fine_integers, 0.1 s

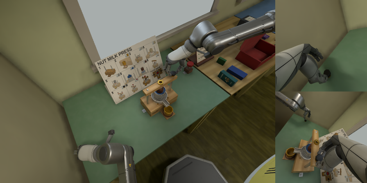R 603 -52 239, 0 0 -100, 35 94 0, 21, tips 15 29 134, 26 67 135, 7 67 135, -11 47 60. L 494 509 68, 23 15 -96, -43 -87 -24, 59, tips 12 -13 134, 26 -88 136, 7 -89 136, -11 -43 71. Base. Camera 238 307 789, 53 -20 -83, -46 -89 -7
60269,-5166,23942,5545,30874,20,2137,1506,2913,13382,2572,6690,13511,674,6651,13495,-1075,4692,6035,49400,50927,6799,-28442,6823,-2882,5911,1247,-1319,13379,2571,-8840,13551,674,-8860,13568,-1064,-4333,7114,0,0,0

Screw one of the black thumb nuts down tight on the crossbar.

60377,-5118,24062,5536,30857,33,627,1207,5113,12682,2389,5670,13202,668,5702,13041,-1073,4621,6069,49394,50961,6767,-28444,6824,-2884,5884,1222,-1379,13377,2569,-8855,13552,671,-8872,13569,-1062,-4333,7123,-7,10,-1
